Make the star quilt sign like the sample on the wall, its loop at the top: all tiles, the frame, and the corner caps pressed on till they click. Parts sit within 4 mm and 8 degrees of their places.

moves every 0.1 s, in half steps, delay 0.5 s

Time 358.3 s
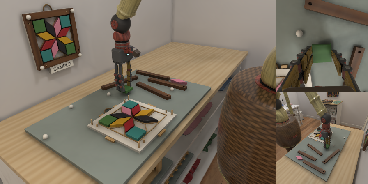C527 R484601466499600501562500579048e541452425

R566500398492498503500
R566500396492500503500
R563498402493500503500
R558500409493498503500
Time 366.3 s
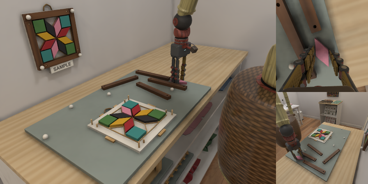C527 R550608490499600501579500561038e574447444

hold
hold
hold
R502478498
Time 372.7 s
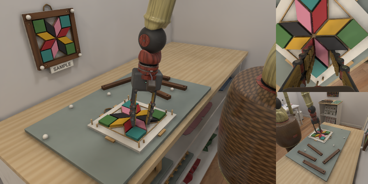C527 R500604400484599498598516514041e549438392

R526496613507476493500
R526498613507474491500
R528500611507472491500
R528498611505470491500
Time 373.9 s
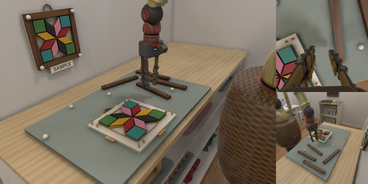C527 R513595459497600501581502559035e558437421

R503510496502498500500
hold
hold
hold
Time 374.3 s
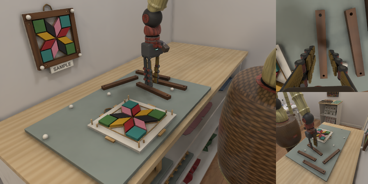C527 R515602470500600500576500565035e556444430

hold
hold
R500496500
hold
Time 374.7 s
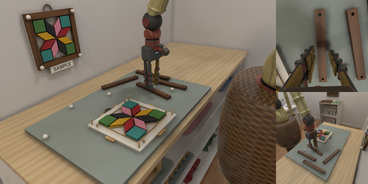C527 R515604470500600501575500566035e555445430

hold
R502498498
hold
R502500498
R502510498
R502520498
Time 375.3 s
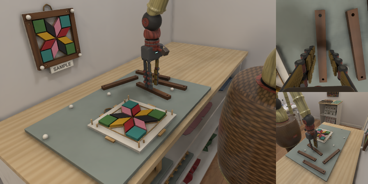C527 R515604470500600501575500566035e555445430

R502522500
R502518500500500500465
R502508500
R502500500
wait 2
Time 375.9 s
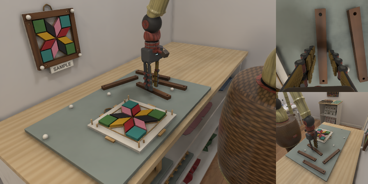C527 R515607469500600501575500566035e553448432

hold
hold
hold
hold
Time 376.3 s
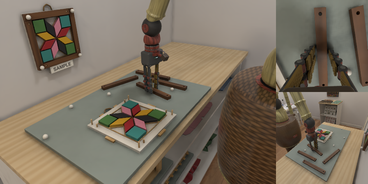C527 R515609470500600501575500566034e552449432

hold
R502494500
R502478500
R501458496
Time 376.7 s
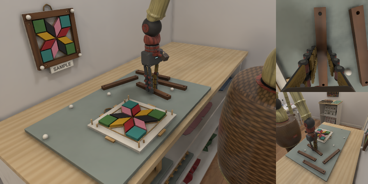C527 R515609469500600501575500566024e552449432

R495438481
R486430458500498500500
R470444427500494500500
R460470399498492500500
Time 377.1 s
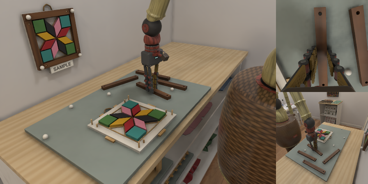C527 R515609470500600501575500566024e553448432

R454488386498492500500
R452496386498492500500
R454500386498490500500
R454498386498490502500
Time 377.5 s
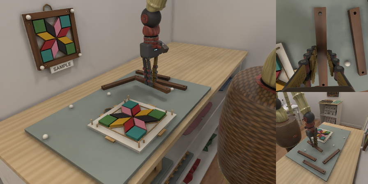C527 R512596463499600501575500567024e556438422

R454496386498490502500
R454498386498490502500
R454500386498490502500
R454498386498492502500
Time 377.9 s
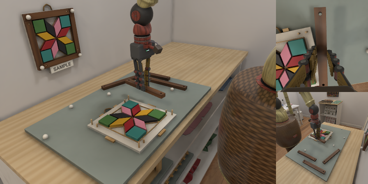C527 R502594439500600502570499571024e551436408

R456496390498494500500
R460500399498494500500
R467512420496494501500
R480522444
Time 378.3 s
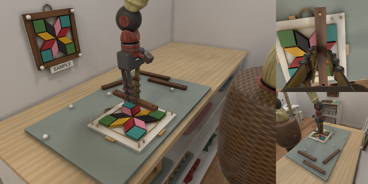C527 R491594415500600502565499576024e545436395

R490524472498498502500
R499520492
R502510498
hold
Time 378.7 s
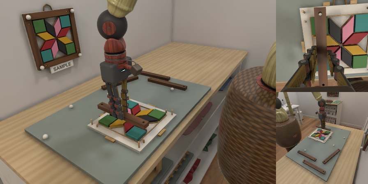C527 R481595390500600502560498580024e540439384

hold
R502498500
R502500500
R502502500
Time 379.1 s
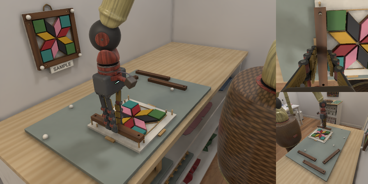C527 R479600386500600501560499580024e537442382

R502506500
R502508500
R502508500
R502508500
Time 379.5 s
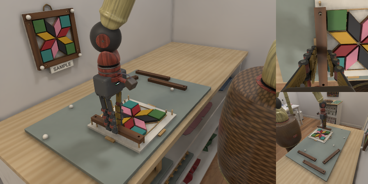C527 R479600386500600501560500580024e536442382

R502506500
R502506500
R504508501
R504510501
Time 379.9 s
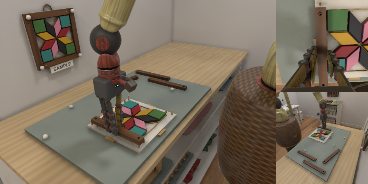C527 R479602386500600501560499580024e535444382

R504510501
R502508500
R502504500
hold
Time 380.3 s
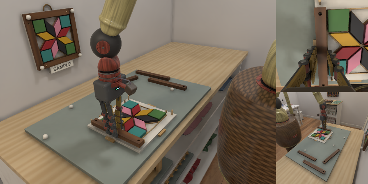C527 R479604386500600501560500580024e534445382

hold
R504498501500500500510
R504498501500500500507
hold
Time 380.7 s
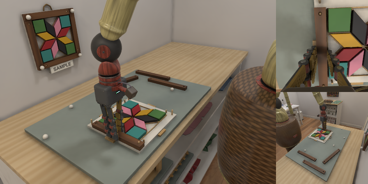C527 R479607386500600501560500580024e532447382

hold
hold
R502496500
R502492500
R502476500
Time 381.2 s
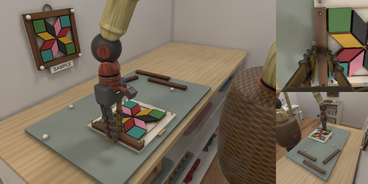C527 R479607386500600501560500580025e532447383

R503458507500500502504
R512442530
R524442558
R531462590
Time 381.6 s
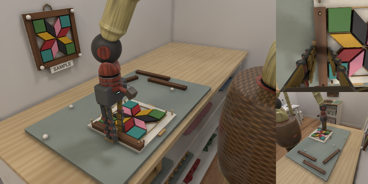C527 R479607387500600501560500580031e532447383

R538484611500500498500
R539496619
R541498619
R541498619
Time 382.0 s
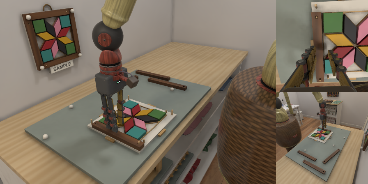C527 R481597393499600501560500580031e540439386

R541496619502498500500
R541498619
R541498619
R541498621
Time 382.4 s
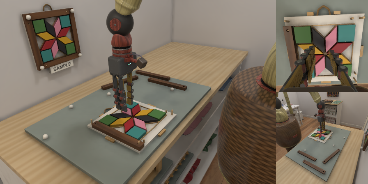C527 R489595418499600500560501580035e545438399

R541496621
R541498619
R539498619
R541498621502498498500
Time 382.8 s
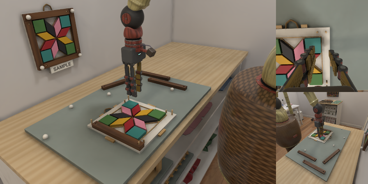C527 R498595444499600500559501581035e550439413

R541496621
R541498619
R539498619
R538502615
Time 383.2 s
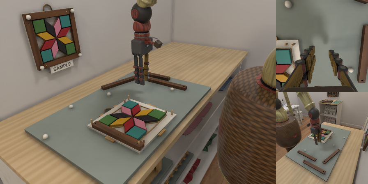C527 R506595470499600500559501581035e554442427

R533510602
R525526575
R516538545
R507534519
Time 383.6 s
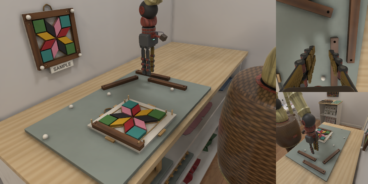C527 R515595496500600500558501581035e559448440

R502520502
R499508496
hold
hold
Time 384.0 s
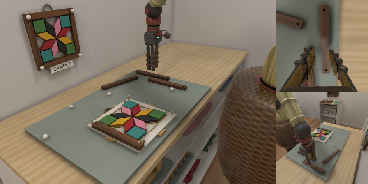C527 R521601513500600499558500581035e561456451

hold
hold
Re494500511
R501496496
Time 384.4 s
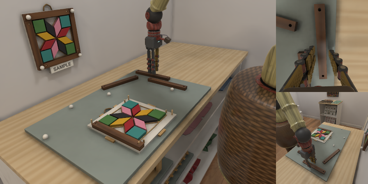C527 R521604514500600501558500581035e560458452

hold
hold
R500498498
R503508496
R505520497
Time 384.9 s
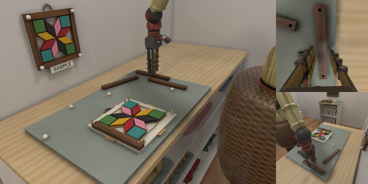C527 R521604514500600501558500581035e560458452

R504524499
R502518498500498502465
R501508496
R500500498502500500500
R500496498
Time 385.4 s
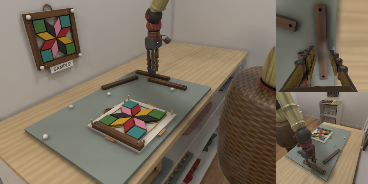C527 R521606513500600500558500581035e559459453

hold
hold
hold
hold
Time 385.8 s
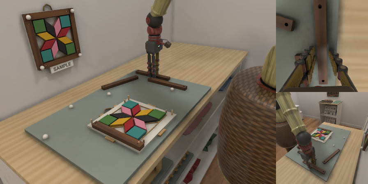C527 R521610514499600500558500582035e559461454

hold
hold
R502492498
R502478498
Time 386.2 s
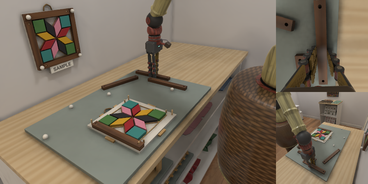C527 R521609513500600501558500582024e559461454

R501460494
R499440482
R496430461
R490442428
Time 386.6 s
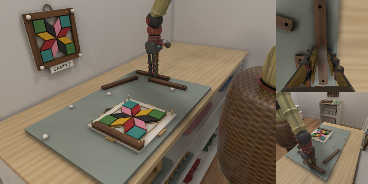C527 R521609514500600501558500582024e559461454

R486466401
R482484388498502500500
R482494386
R485498385
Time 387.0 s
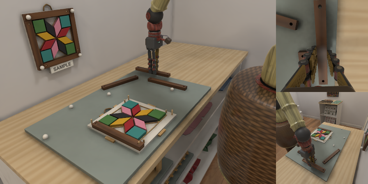C527 R521600511499600501558499582024e561452448

R484498387
R484496387
R484498387498502500500
R484498387
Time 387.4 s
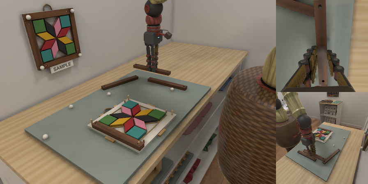C527 R517594490499600502559499581024e560443435

R484498387
R488498391
R488498401
R491508424
